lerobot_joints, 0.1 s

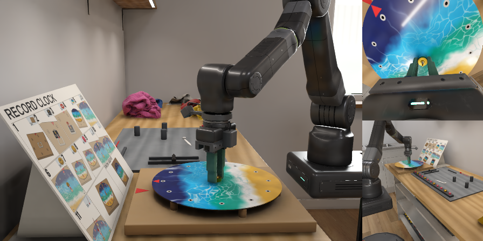R joints -46 46 70 0 64 83, 507 374 61, 1 0 -100, -59 -81 0, 23. Torso joints 413. Base. Camera 607 1142 344, -2 -98 -19, -100 3 0
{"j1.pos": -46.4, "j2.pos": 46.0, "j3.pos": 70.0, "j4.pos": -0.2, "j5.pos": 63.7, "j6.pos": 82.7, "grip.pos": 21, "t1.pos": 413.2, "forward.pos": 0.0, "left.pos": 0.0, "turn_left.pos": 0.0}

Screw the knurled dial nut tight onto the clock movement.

{"j1.pos": -46.4, "j2.pos": 46.0, "j3.pos": 70.0, "j4.pos": -0.2, "j5.pos": 63.7, "j6.pos": 89.7, "grip.pos": 12, "t1.pos": 413.2, "forward.pos": 0.0, "left.pos": -0.1, "turn_left.pos": 0.0}
